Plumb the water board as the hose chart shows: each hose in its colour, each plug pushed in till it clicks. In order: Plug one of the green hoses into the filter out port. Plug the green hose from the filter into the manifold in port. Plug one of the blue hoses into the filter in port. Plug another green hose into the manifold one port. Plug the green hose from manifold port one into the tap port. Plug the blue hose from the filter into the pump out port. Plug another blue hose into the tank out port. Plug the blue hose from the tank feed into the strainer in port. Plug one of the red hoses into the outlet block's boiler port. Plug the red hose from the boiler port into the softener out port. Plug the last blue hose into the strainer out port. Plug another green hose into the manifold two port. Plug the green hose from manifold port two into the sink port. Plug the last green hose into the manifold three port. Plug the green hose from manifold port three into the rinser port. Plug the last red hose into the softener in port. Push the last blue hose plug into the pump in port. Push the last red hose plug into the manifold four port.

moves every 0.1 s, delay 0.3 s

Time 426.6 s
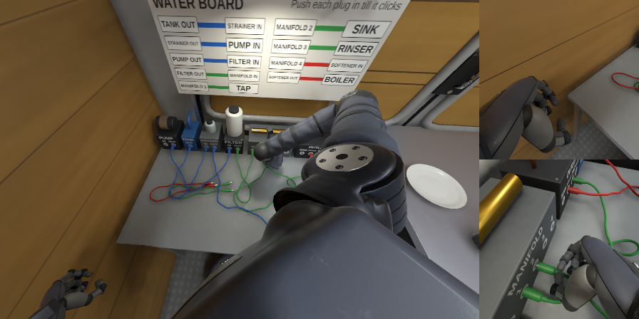C555 R539669371480583552596528491000t518536606i519554608m506544571r490540563l479539557e580571341 L401640248522587545590500457014t517473606i517433608m507457575r490460566l478461559e439610140 E457554

R500499515m500500497l500500498
R500499517m500500497r499501497l500500498
R499500515
R499500513m500501498l500501498
R499500506
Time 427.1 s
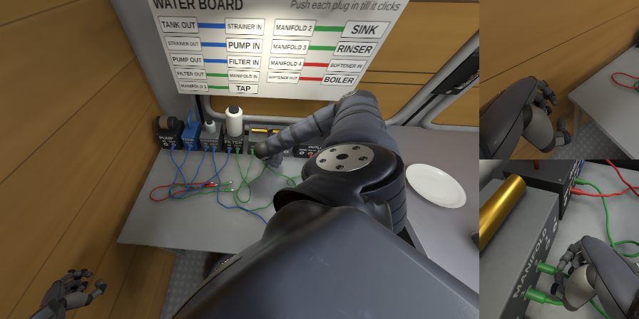C554 R539669373481584551596528491000t517537606i519554608m506544566r490540558l479539553e580571343 L401640248522587545590500457014t517473606i517433608m507457575r490460566l478461559e439610141 E457554

R500501499m500501498r500501499l500501499
R500501498
R499501498
R500500498t503523484r500501499l500501499
hold
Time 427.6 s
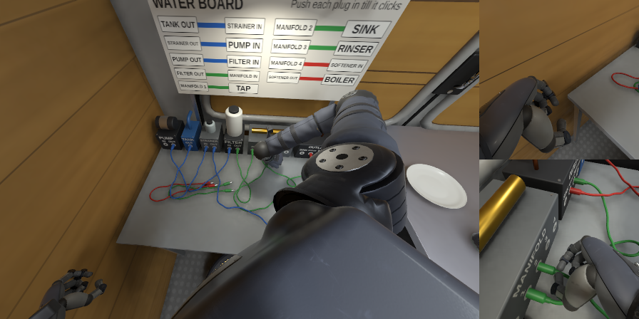C555 R539669372481583552596528491000t518537606i519554609m506545563r490541557l478541551e580571341 L401640248522587545590500457014t517473606i517433608m507457575r490460566l478461559e439610139 E457554

Rl500501500
Rt503517490i504484488m500499503r500500502l500499501
Rt501503496i501499495m500498507r500498506l501499503 L500500500
Rt500493501i499510499m500499507l501498507
Rt500491500i499512499r500498505l501499505
Rt499490501i498511501m500500502r500498503
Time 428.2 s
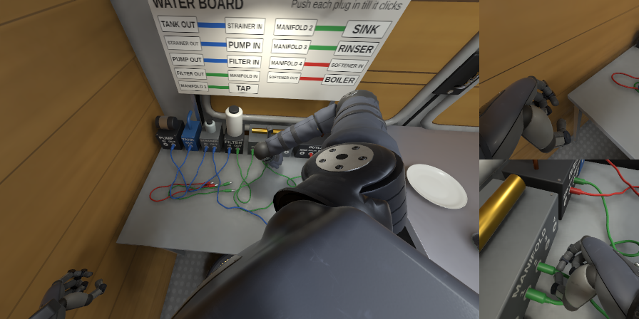C555 R539669372480583552596528491000t518537607i519554609m506544564r490542557l478541551e580571341 L401640248522587545590500457014t517473606i517433608m507457575r490460566l478461559e439610140 E457554

Rt499496500i499504500m500500505r500500502l500500502
R500500500r500500502
Rt500501500i500499500l500500502
Rr500501502
R500498498
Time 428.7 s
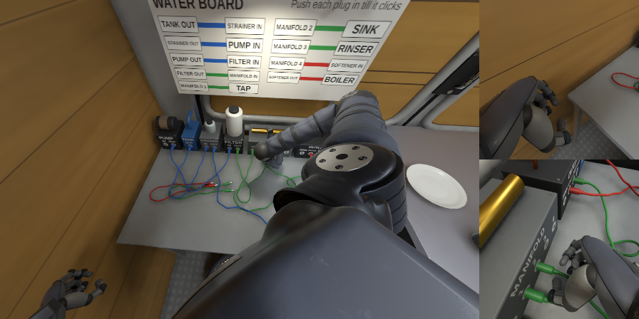C555 R539669372480583552596528492013t517527606i517567607m506543571r490539564l479540557e580571341 L401640248522587545590500457014t517473606i517433608m507457575r490460566l478461559e439610140 E457554

R502488492
R505478484500502499500l500499500
R505475472500508497500
R503478461499514496500t500498500i500501500
R499488455498521494500
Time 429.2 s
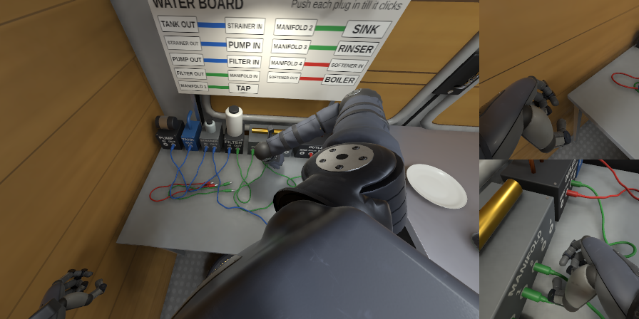C555 R540665369481583552596528491011t517528606i517566607m506543574r490540566l479540559e581569341 L401640248522587545590500457014t517473606i517433608m507457575r490460566l478461559e439610140 E457554

R496498453498526492500
R494504454497528491500
R495506454495529491500
R496506455494529492500
R497506457494527493500e484515502
